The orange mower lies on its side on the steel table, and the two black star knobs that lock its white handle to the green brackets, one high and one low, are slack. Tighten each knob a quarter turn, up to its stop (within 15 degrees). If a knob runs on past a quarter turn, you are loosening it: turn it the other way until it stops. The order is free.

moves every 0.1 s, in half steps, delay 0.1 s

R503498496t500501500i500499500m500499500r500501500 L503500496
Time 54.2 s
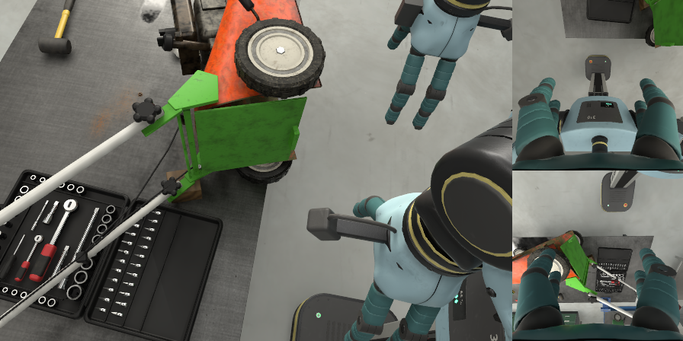C564 R560606339500600500483500402112t519434631i519566631m481566631r481434631e624588357 L538598270500600500517500599112t519566631i519434631m481434631r481566631e573581214

R506508501497494504500t500512500i500488500m500488500r500512500
R511524506492486509500
R514546515486474520500t500511499i500489499m500489499r500511499
R514566525481462529500t500511499i500490499m500490499r500510499
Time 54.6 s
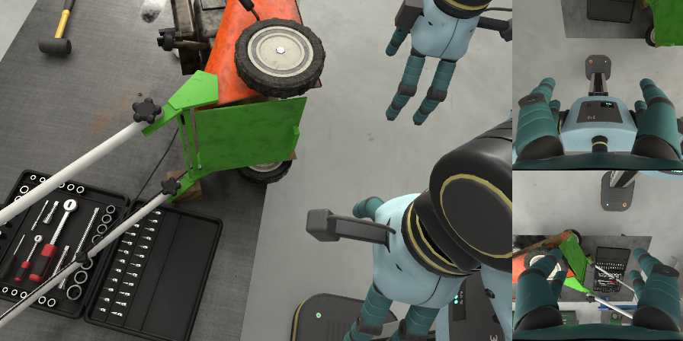C564 R561608339498600498486498401094t519445631i519556632m481556632r481445632e625589358 L537598270500600500517500599112t519566631i519434631m481434631r481566631e573582214

R510578534479454537500t500512500i500489500m500489500r500511500 L504498499
R501582539480450543500t500513500i500488500m500488500r500512500
R486578542485448548500t500512500i500488500m500488500r500512500
R470574541489448551500t500505500i500489500m500489500r500511500
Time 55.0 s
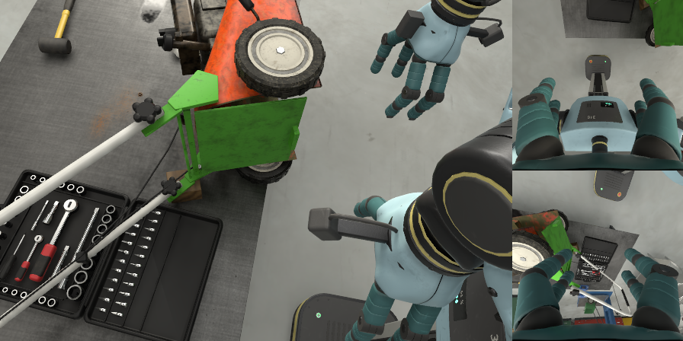C564 R561620345481597485511486402067t519460631i519543631m481543631r481457631e632605373 L538598270500600500517500599112t519566631i519434631m481434631r481566631e573582214

R454568545497450552500t500504500i500495500m500495500r500505500
R441562546503454553500i500499500m500499500r500501500
R428556548509456554500t500510499i500489499m500489499r500511499
R418550552515458555500t500501500i500497500m500497500r500503500e420662514
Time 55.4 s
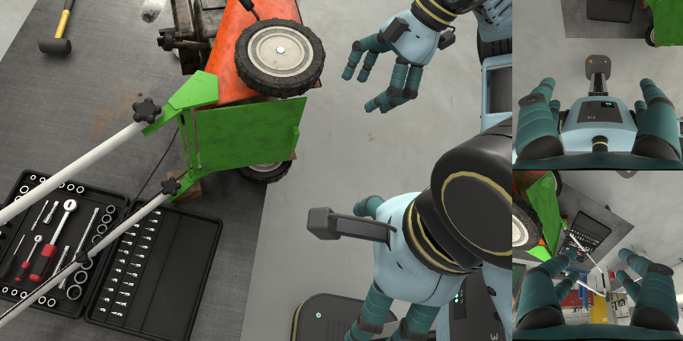C564 R554630352460588474540491409054t519466631i519536631m481536631r481464631e628632385 L538598270500600500517500599112t519566631i519434631m481434631r481566631e573582213

R407546555520458556500i500499500m500499500r500501500
R398542559525462555500i500503500m500503500r500497500
R392538558531462554500
R384534557535464553500
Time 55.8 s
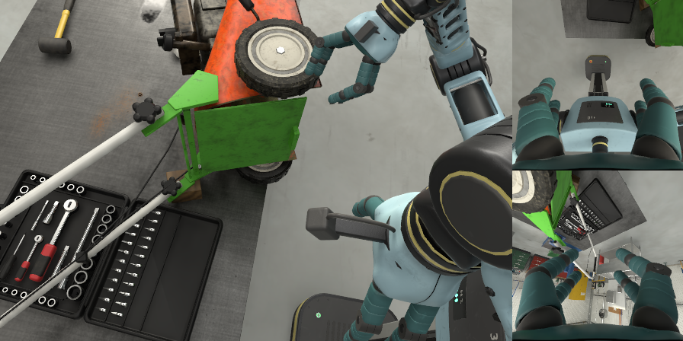C564 R539637361443576470559513421051t519466631i519533631m481533631r481467631e616654387 L537598270500600500517500599112t519566631i519434631m481434631r481566631e573581213

R377532553540464550500
R371530552542466548500e472518495
R366528547545466545500e456510494
R364526545547466543500e437516489
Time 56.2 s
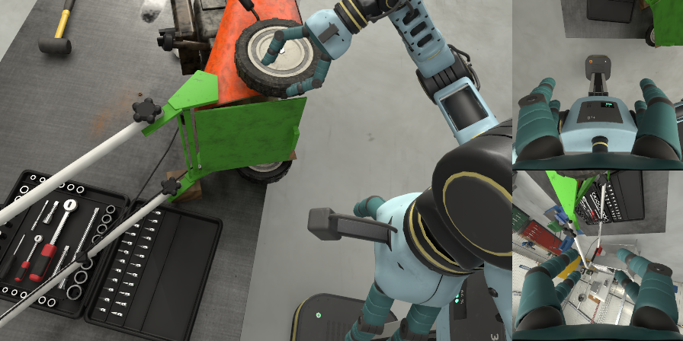C564 R517642370429564470567546442052t519466631i519534631m481534631r481466631e610661385 L538598270500600500517500599112t519566631i519434631m481434631r481566631e573581213

R361524540550464541500
R358524534552464538500
R357526527555464534500
R358528524557464532500
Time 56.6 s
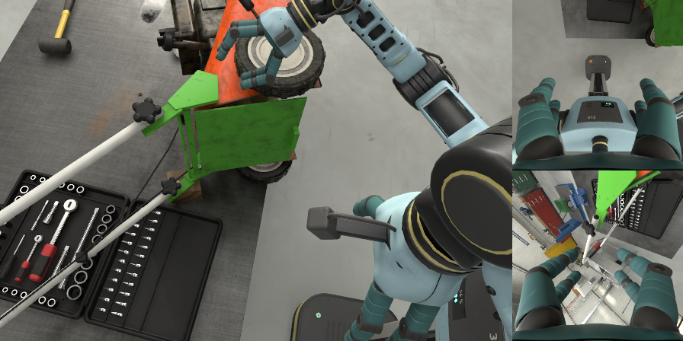C564 R498646375424558470565568467052t519466631i519534631m481534631r481466631e600662383 L538598270500600500517500599112t519566631i519434631m481434631r481566631e573581213

R356530519558464529500
R357532517558464527500
R367532515555466520500
R382532514550470517500
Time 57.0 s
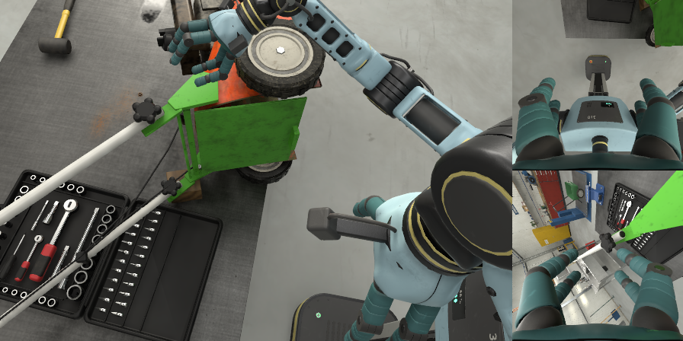C564 R473651378422555470556583506052t519466631i519534631m481534631r481466631e579660374 L538598270500600500517500599112t519566631i519434631m481434631r481566631e573581213

R407526510541476511500
R433520509531484508500
R460512505521490506500
R483508505
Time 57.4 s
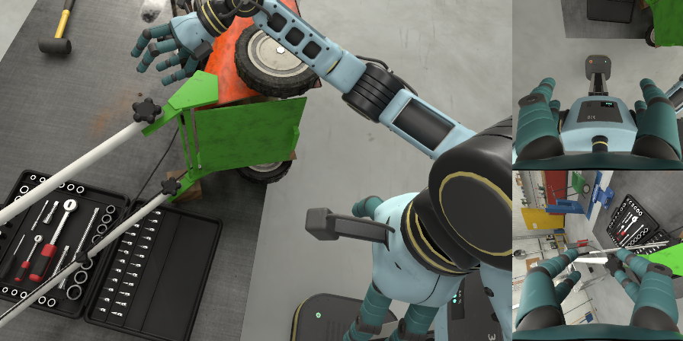C564 R460654379423556470549582528052t519466631i519534631m481534631r481466631e568652367 L537598270500600500517500599112t519566631i519434631m481434631r481566631e573581213

hold
hold
hold
hold
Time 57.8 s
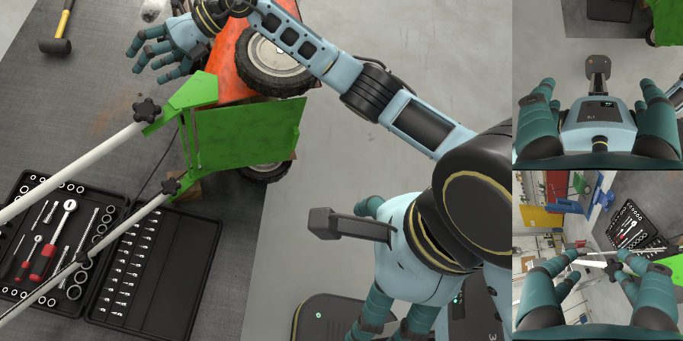C564 R459655380422556471548582531052t519466631i519534631m481534631r481466631e567651366 L538598270500600500517500599112t519566631i519434631m481434631r481566631e573581213

hold
hold
hold
R507496495
R507496493
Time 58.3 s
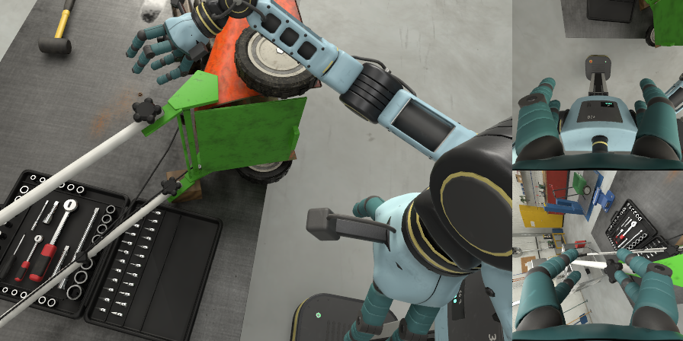C564 R459655380422556472548582530052t519466631i519534631m481534631r481466631e567651366 L538598270500600500517500599112t519566631i519434631m481434631r481566631e573581213

R507496493
hold
hold
hold
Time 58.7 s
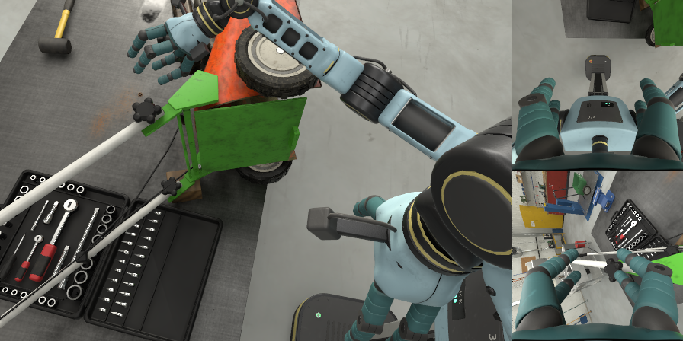C564 R459655379422556472548582530052t519466631i519534631m481534631r481466631e568652367 L538598270500600500517500599112t519566631i519434631m481434631r481566631e573581213

R501510494
R497524491500502500500
R494536489
R493544484
R490544474
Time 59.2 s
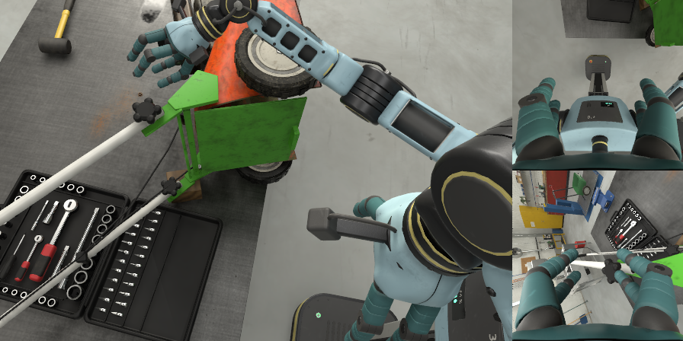C564 R459658379422556472549582530052t519466631i519534631m481534631r481466631e568654366 L538598270500600500517500599112t519566631i519434631m481434631r481566631e573581213

R488542463
R487530457
R485516457
R485506459500502500500
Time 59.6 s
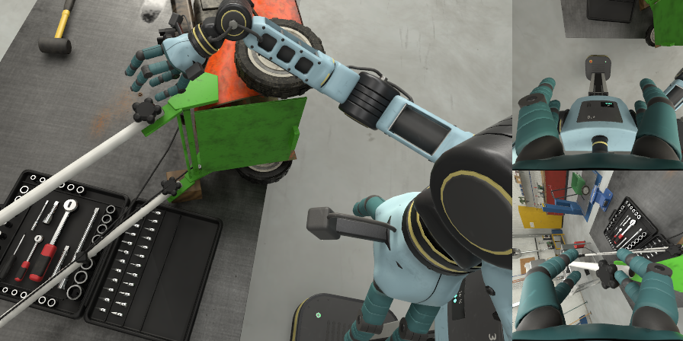C564 R456665374422556472549582530052t519466631i519534631m481534631r481466631e568658365 L538598270500600500517500599112t519566631i519434631m481434631r481566631e573581213

R488500463500504500500
R491500468500510500500
R495500471500516500500
R497500471500520500500m500496501
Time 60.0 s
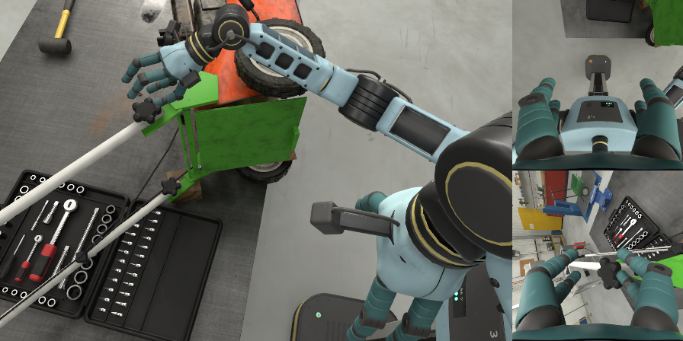C564 R455665372422557474549582529052t519466631i519534631m481537630r481466631e568659365 L538598271500600499517500598112t519566631i519434631m481434631r481566631e573581213

R499500469498524502500m500495501e513528504
R499500471498526502500m500493501
R499502471496528501500m500491501
R496502475495528503500m500490501
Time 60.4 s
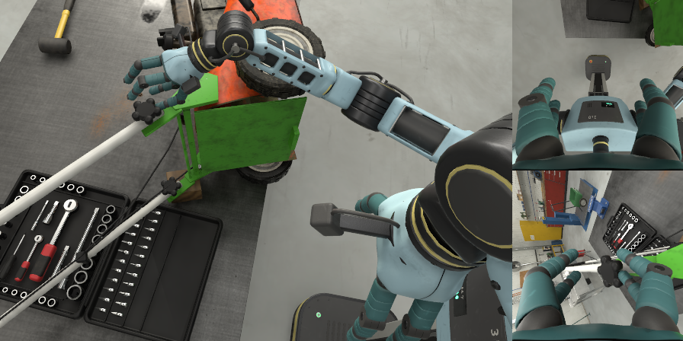C564 R457664371419557485553581524052t519466631i519534631m481540631r481466631e570662366 L538598271500600500517500599112t519566631i519434631m481434631r481566631e573581212

R494502477495530503500m500488501
R493502481497530504500m500486501
R493504482497530504500m500485500
R491504484497530504500m500483500
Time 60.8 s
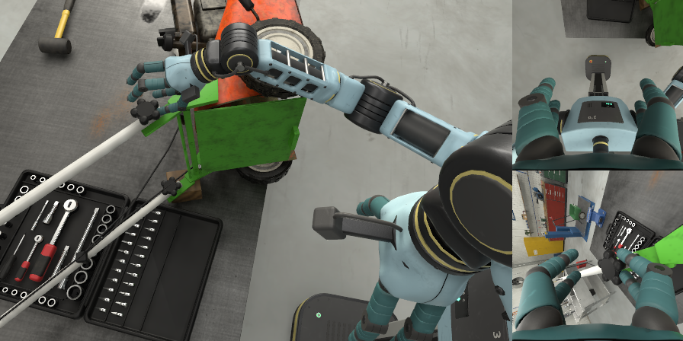C564 R457664369418557495556581516052t519466631i519534631m481541631r481466631e571664367 L539598270500600500517500599112t519566631i519434631m481434631r481566631e573581213

R489504484497530504500m500482500
R489502484497530504500m500481499
R486502485499530504500m500480499
R484502485499528504500m500479499
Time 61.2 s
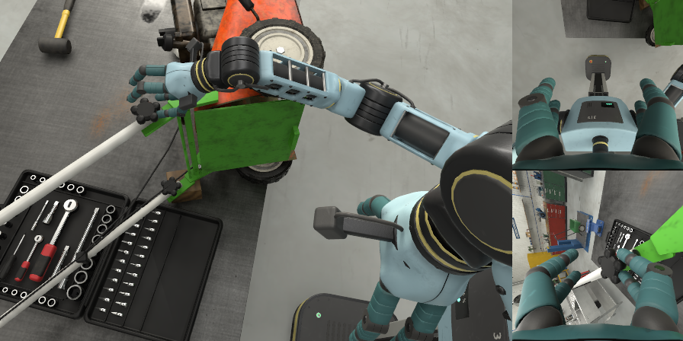C564 R458665368419558507558581508052t519466631i519534631m481540631r481466631e571665366 L539598270500600500517500599112t519566631i519434631m481434631r481566631e573581213

R484502487499528504500m500479498
R482502489499530504500m500478498
R481502493499530504500m500477498
R483500495499526504500m500476498
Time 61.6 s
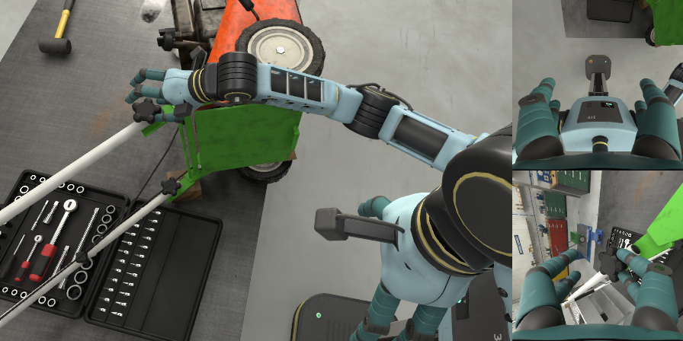C564 R458665366421558519559581499052t519466631i519534631m481539631r481466631e569665364 L539598270500600500517500599112t519566631i519434631m481434631r481566631e573582213

R482500499499520504500m500476497
R484500501501514504500m500475497
Rm500474497
Rm500473496
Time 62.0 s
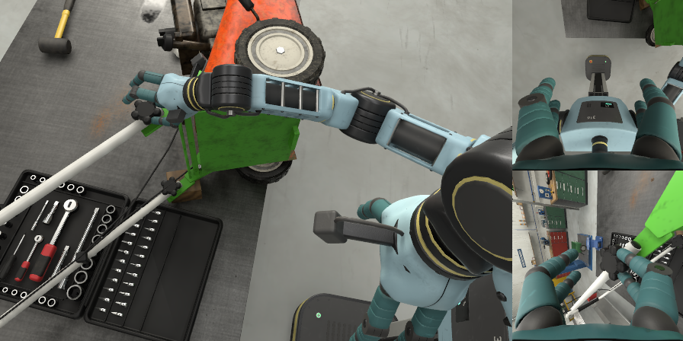C564 R457665365423558527559581492052t519466631i519534631m481539631r481466631e567665362 L539598269500600500517500599112t519566631i519434631m481434631r481566631e573582214

R487502506m500472496
Rm500472496
Rm500471495
R491500506m500471495
R506500501m500471495
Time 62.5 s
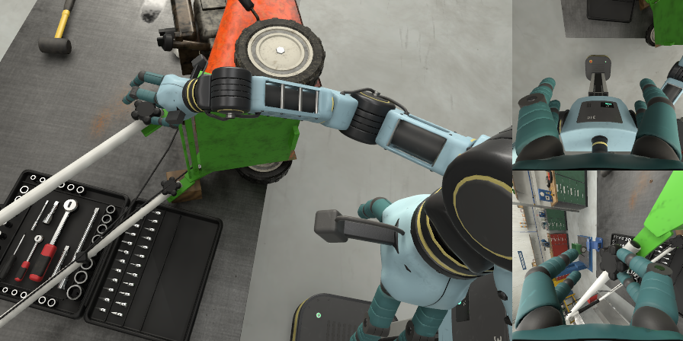C564 R457665365424558528559581492052t519466631i519534631m481538631r481466631e567665362 L539598270500600500517500599112t519566631i519434631m481434631r481566631e572582214

R525500496m500470495
R538500492m500471494
R547496488501504504500m500476494
R557490465499508504500m500480494
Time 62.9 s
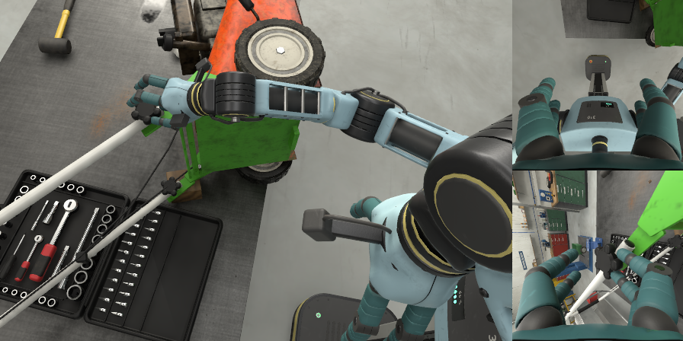C564 R460667365423557529558581492052t519466631i519534631m481525632r481466631e571667365 L536599270501600500517500599112t519566631i519434631m481434631r481566631e573582214

R565486441499514504500m500485494e516504513
R566502416497520504500m500508501e506494509
R559522409498524502500m500520504e499486506
R543558420496526501500m500521504e497484506 L495502495
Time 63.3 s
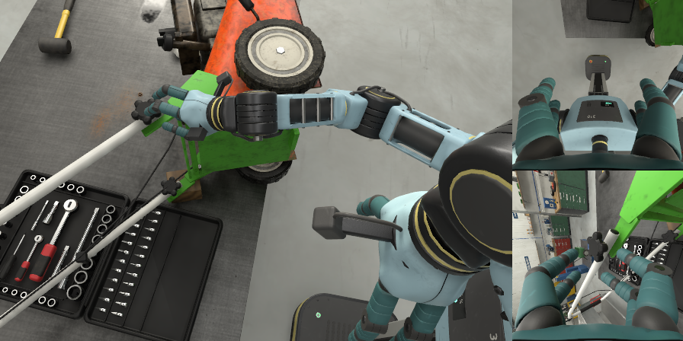C564 R469665357424555534555583488052t519466631i519534631m481516628r481466631e573668367 L539598270500600500517500599112t519566631i519434631m481434631r481566631e573581213

R529584440496526501500m500514502e499484506
R518596465498524502500e497486504
R514586480498520502500e498490502
R512558490498514502500m500502500e496494499 L509498497
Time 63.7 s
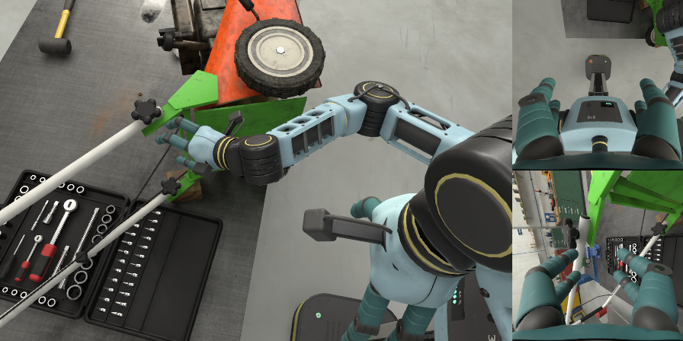C564 R473679348429555544551583478052t519466631i519534631m481533631r481466631e573665368 L537598270500600500517500599112t519566631i519434631m481434631r481566631e573581214

hold
hold
hold
R500500498
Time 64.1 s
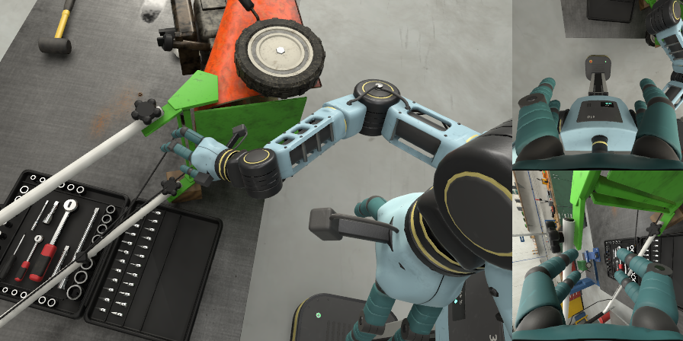C564 R474683347430555546550583476052t519466631i519534631m481534631r481466631e573665368 L538598270500600500517500599112t519566631i519434631m481434631r481566631e573582214

hold
hold
hold
R502500498 L503502496
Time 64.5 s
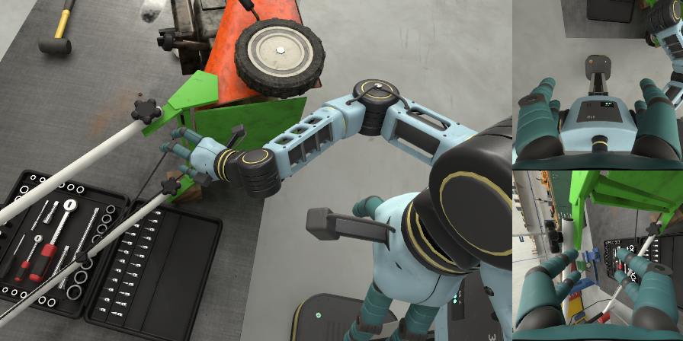C564 R474683348430555545550583476052t519466631i519534631m481534631r481466631e573665368 L538598270500600500517500599112t519566631i519434631m481434631r481566631e573582214

R502508498e498510498 L503510496e498510502
R502520498e496522497 L503522496e498522502
R503534496e496538497 L503534496e498538502
R503548496e496550497 L503548496e498548500
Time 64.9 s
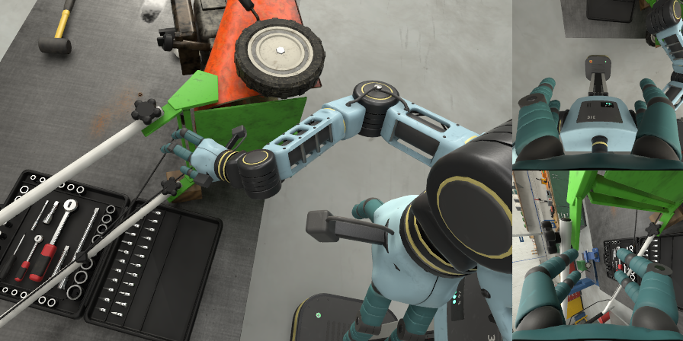C564 R474685348430555545550583476052t519466631i519534631m481534631r481466631e573668368 L538601270500600500517500599112t519566631i519434631m481434631r481566631e573584213

R503560496e498558498 L503560496e497554495
R502566498e498560498 L503568496e497556493
R502564498e498560498 L503566496e497558495
R502560498e498560498 L503562496e498558500
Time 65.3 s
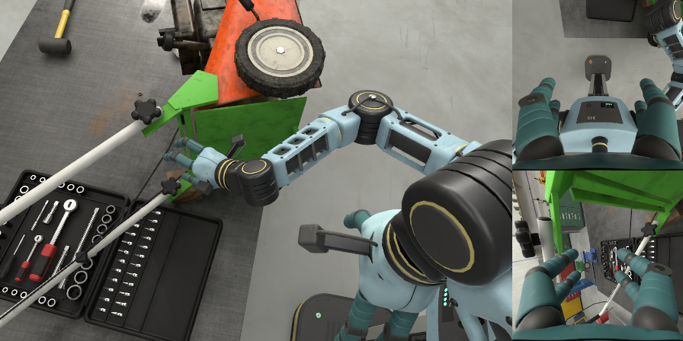C564 R474694348430555545550583476052t519466631i519534631m481534631r481466631e573674368 L538609270500600500517500599112t519566631i519434631m481434631r481566631e573590213

R502558498e498558498 L503558496e498560500
R502554498e496558497 L503556496e498560502
R503556496e496558497 L503556496e498560502
R503554496e496558497 L503556496e497560504
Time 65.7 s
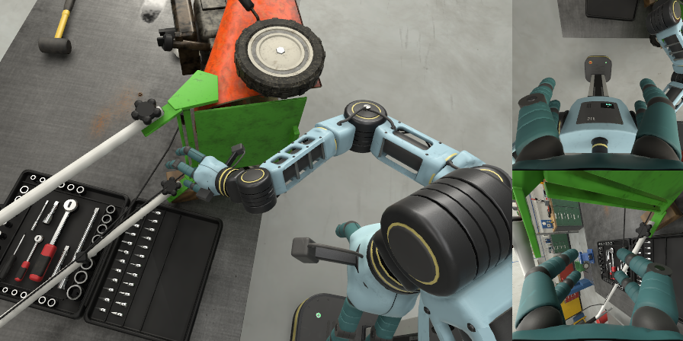C564 R474704348430555545550583476052t519466631i519534631m481534631r481466631e573685368 L538619270500600500517500599112t519566631i519434631m481434631r481566631e573601212

R503556496e496558497 L503558496e498560502
R502554498e496558497 L503556496e497560504
R502556498e498558498 L503558496e498560502
R502556498e498558498 L503558496e498560502
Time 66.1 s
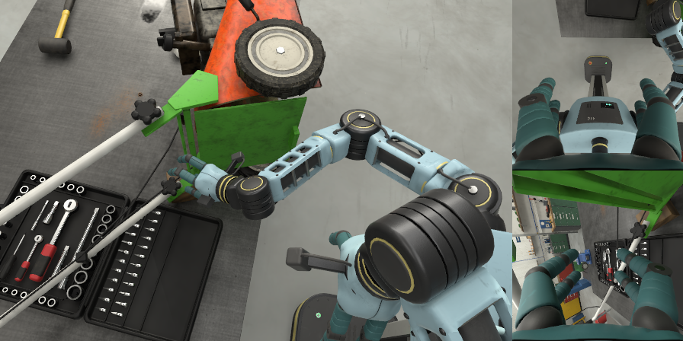C564 R474712348430555545550583476052t519466631i519534631m481534631r481466631e573692368 L537627270500600500517500599112t519566631i519434631m481434631r481566631e573607212

R502558498e498558498 L503558496e498560502
R502556498e496558497 L503558496e498560502
R502558498e496558497 L503558496e498560502
R502556498e496558497 L503558496e498560502
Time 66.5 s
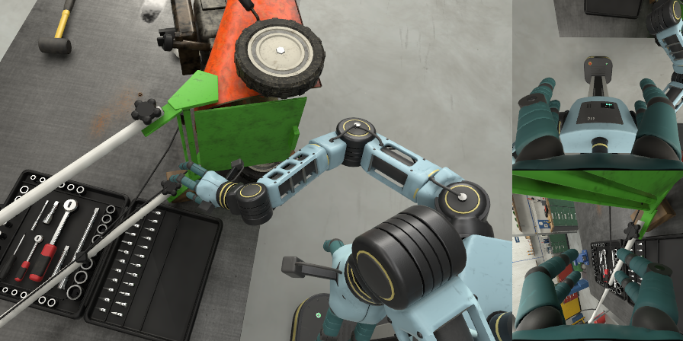C564 R474722348430555545550583476052t519466631i519534631m481534631r481466631e573703368 L538637270500600500517500599112t519566631i519434631m481434631r481566631e573618212

R503556496e496558497 L503558496e498560502
R501556496e496558497 L503556496e498560502
R501554496e496558497 L503554496e497560504
R502546498e496556497 L502548498e496562509
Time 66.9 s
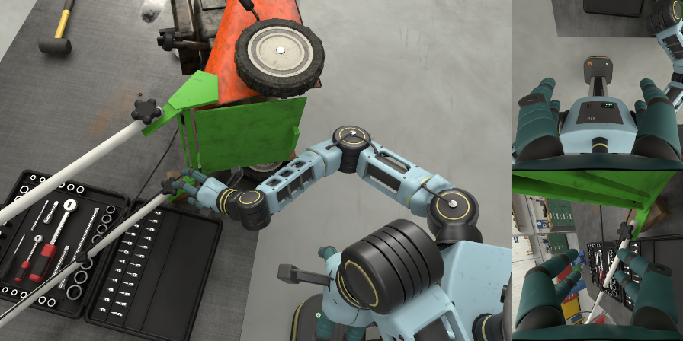C564 R474730347430555545550583476052t519466631i519534631m481534631r481466631e573710368 L538645270500600500517500599112t519566631i519434631m481434631r481566631e573625212

R502534498e496546499 L502536498e496554511
R502520498 L502522498e496536509
Le497520506
hold
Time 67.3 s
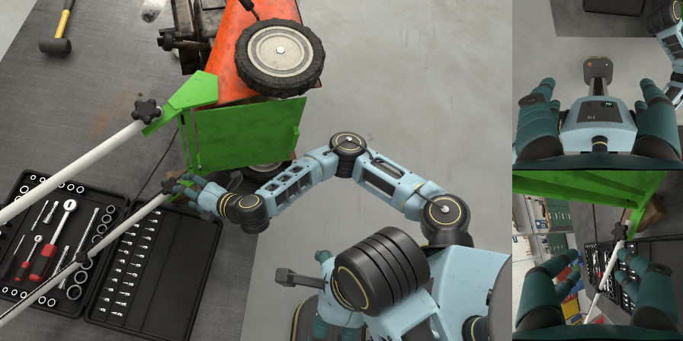C564 R474735348430555545550583476052t519466631i519534631m481534631r481466631e573717368 L537650270500600500517500599112t519566631i519434631m481434631r481566631e573633213

hold
hold
R500520498502504500500e494496497
R500544500502510500500e491496494
R499574508500516500500e487492492
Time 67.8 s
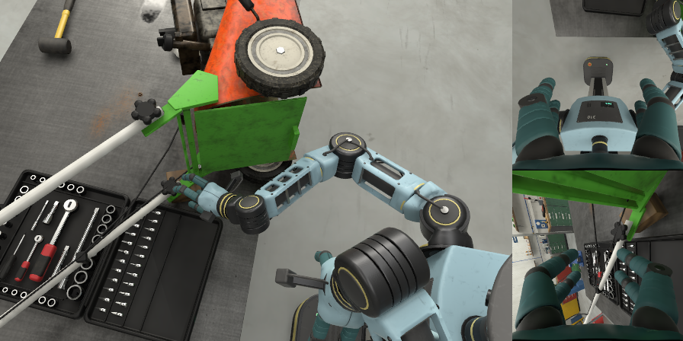C564 R474736348430555546550583476052t519466631i519534631m481534631r481466631e573717368 L538651270500600500517500599112t519566631i519434631m481434631r481566631e573634214

R495594517500522502500e484488489
R491600539498524502500e481478491
R488590559497524504500e483476493
R485570574497520504500e492482499
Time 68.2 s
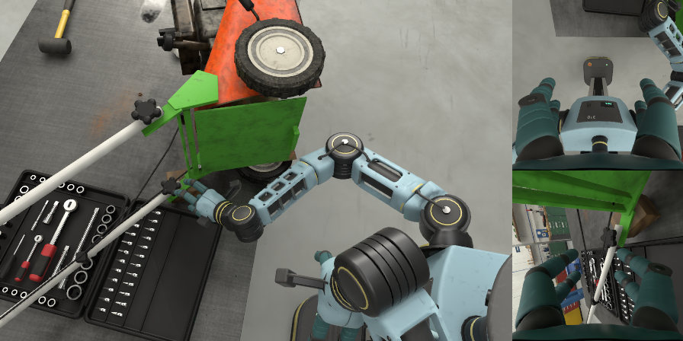C564 R473750351436555553546584470052t519466631i519534631m481534631r481466631e570715366 L537651270500600500517500599112t519566631i519434631m481434631r481566631e573634214

R487550575e498492502
R489534563
R494520546
R497510526
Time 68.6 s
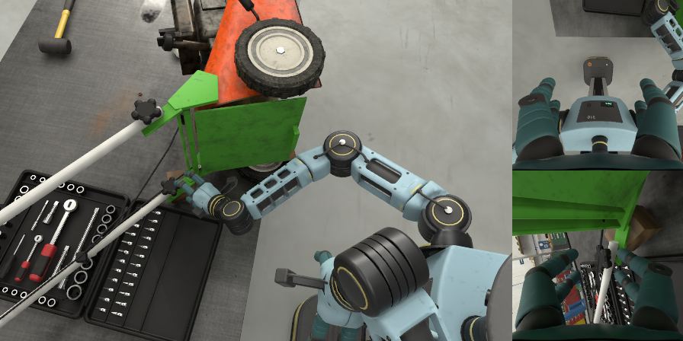C564 R471758361439554557543584466052t519466631i519534631m481534631r481466631e570714367 L537651270500600500517500599112t519566631i519434631m481434631r481566631e573634214

hold
hold
hold
hold
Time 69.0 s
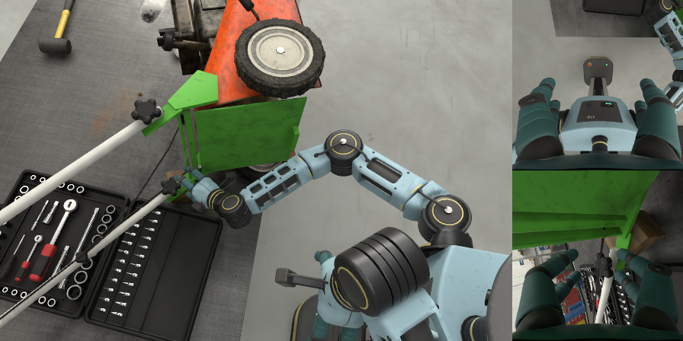C564 R470760365439554557543584466052t519466631i519534631m481534631r481466631e571714367 L538651270500600500517500599112t519566631i519434631m481434631r481566631e573634214

hold
R500498498
hold
R498498498 L503500496
hold
R500498498
hold
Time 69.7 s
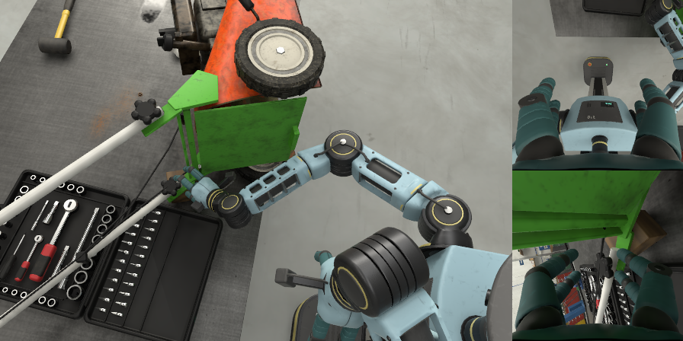C564 R470760365439554557543584466052t519466631i519534631m481534631r481466631e571714367 L538651270500600500517500599112t519566631i519434631m481434631r481566631e573634214

hold
R493506507502502500500
R481512513
R474516520
R472516519e479496480
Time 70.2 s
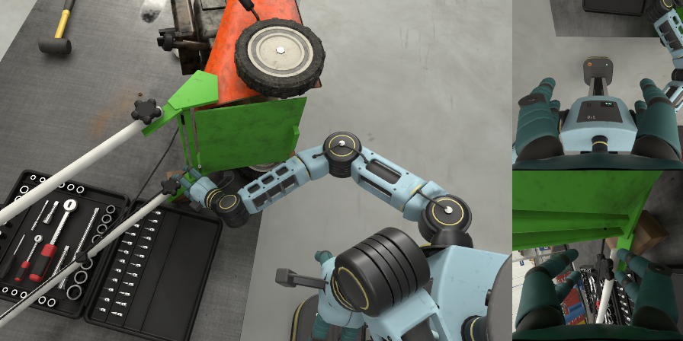C564 R468761366439554558543584466052t519466631i519534631m481534631r481466631e570714366 L538651270500600500517500599112t519566631i519434631m481434631r481566631e573634214

R471510517500500500500e474490477
R467504512e474486475
R466500508e471490470
R469498505500502500500e471492468
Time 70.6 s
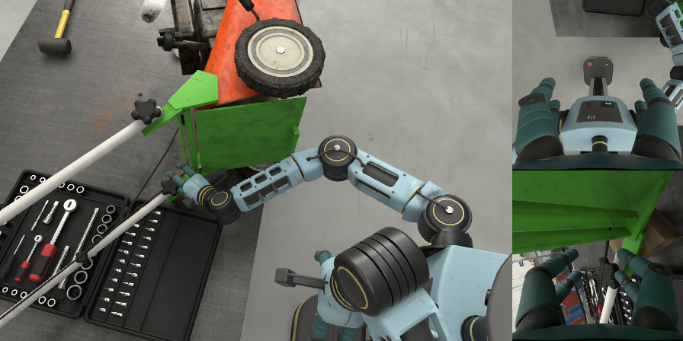C564 R463763369440554558543584466052t519466631i519534631m481535631r481466631e566713362 L538651270500600500517500599112t519566631i519434631m481434631r481566631e573634214

R476498500500506500500e475490469
R478500498500510502500m500496501e471492466
R481504495500514502500m500494501e472494465
R481504493499516504500m500492501e474496465
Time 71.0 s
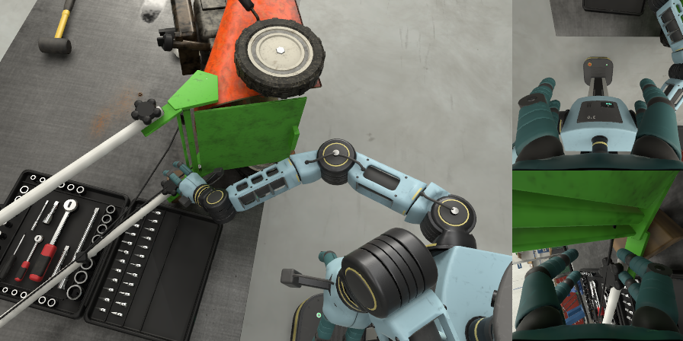C564 R462762369442555559543583465052t519466631i519534631m481540630r481466631e563712360 L539650270500600500517500599112t519566631i519434631m481434631r481566631e572634214

R478506488501516504500m500490502e471498458
R477504490501518504500m500489502e472498454
R479504494501518504500m500487502e472498454
R484504501501520504500m500484501e474498455
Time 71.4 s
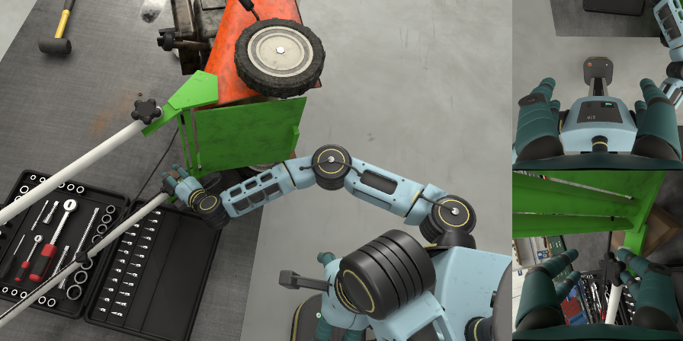C564 R460762366447556563541583461052t519466631i519534631m481542631r481466631e559710354 L538651269500600500517500599112t519566631i519434631m481434631r481566631e572634214

R485506505503520505500m500482501e474500451
R488504508503520505500m500481500e474500451
R490502512503516505500m500480500
R493500515503514505500m500480499
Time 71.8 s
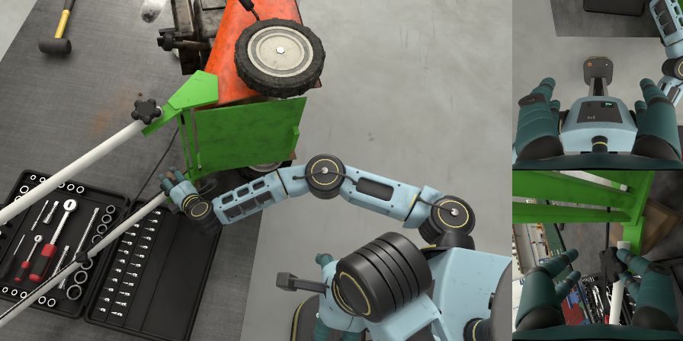C564 R458762365452556567538583458052t519466631i519534631m481540631r481466631e555709348 L538651269500600500517500599112t519566631i519434631m481434631r481566631e572634214

Rm500479499
Rm500478499
Rm500476498
Rm500475498
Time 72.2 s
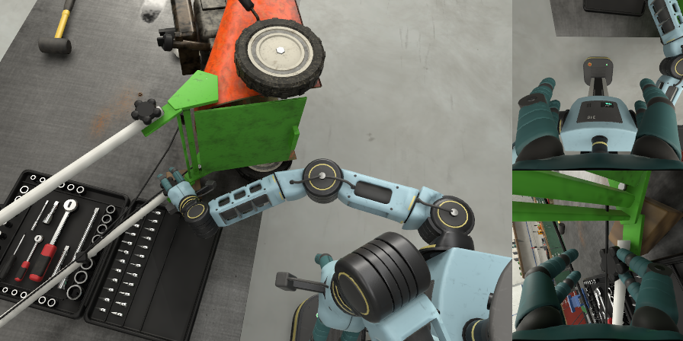C564 R458762365454556569536583456052t519466631i519534631m481540631r481466631e555709346 L538651269500600500517500599112t519566631i519434631m481434631r481566631e572634214

R497502516m500474498 L501500504
Rm500473497
Rm500472497
Rm500471496
R499500518m500471496
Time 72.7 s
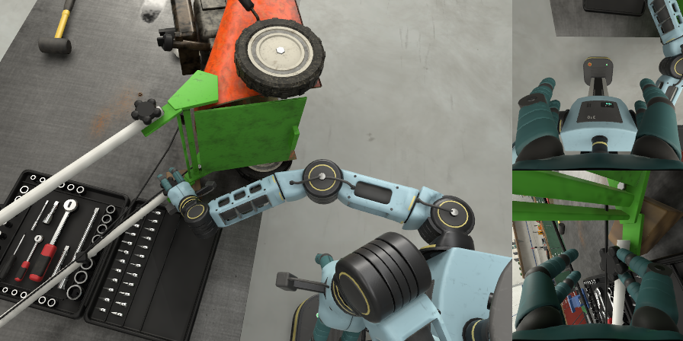C564 R458763365454556569536583456052t519466631i519534631m481539632r481466631e554710346 L538651269500600500517500599112t519566631i519434631m481434631r481566631e573634214

Rm500471495
Rm500470495
hold
Rm500469494
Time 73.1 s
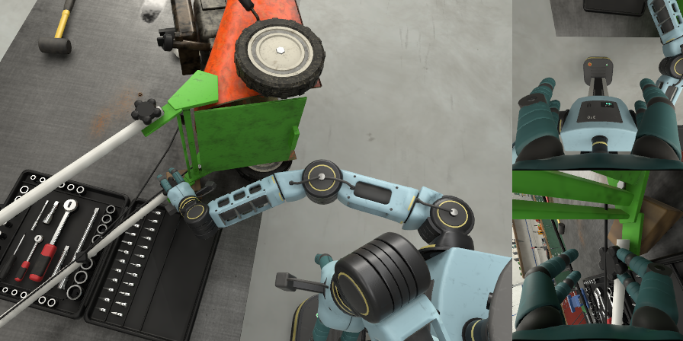C564 R458763365454556569536583456052t519466631i519534631m481538632r481466631e554710346 L538651269500600500517500599112t519566631i519434631m481434631r481566631e573634214

hold
R497498516504498503500m500469493
R493500503504488503500m500468493
R489500496504474503500
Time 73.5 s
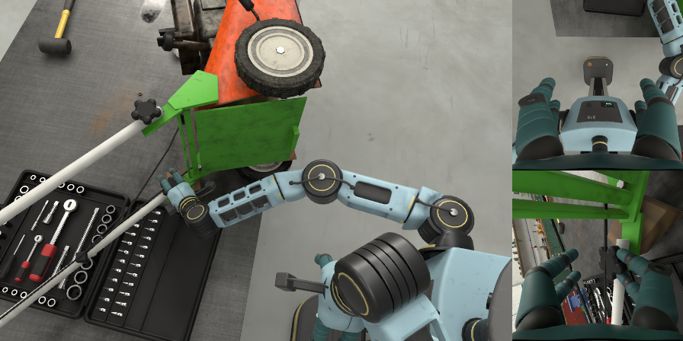C564 R458763364453556568536583457052t519466631i519534631m481536631r481466631e555710346 L538651269500600500517500599112t519566631i519434631m481434631r481566631e573634214

R483500491504462503500m500471493
R479496490503456505500
R478494488503452505500m500477494
R476494484501452504500i500499501m500478494
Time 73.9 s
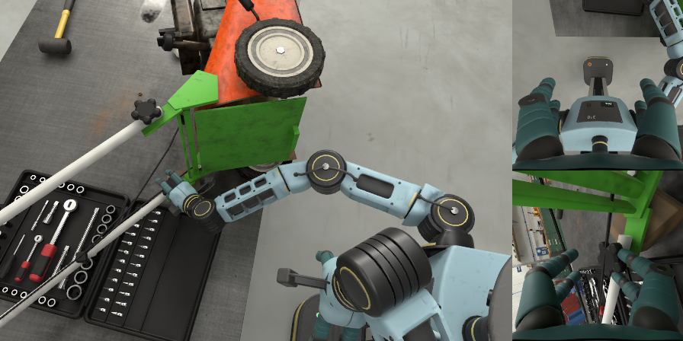C564 R456764363442556559544583465053t519466631i519536630m481529631r481466631e557709351 L538651270500600500517500598112t519566631i519434631m481434631r481566631e573634214

R479494480501454504500m500479494
R480500478499456506500i500494502m500489495 L493502495
R481504480499462506500i500489502m500515503
R482504487499468506500i500486502m500522505
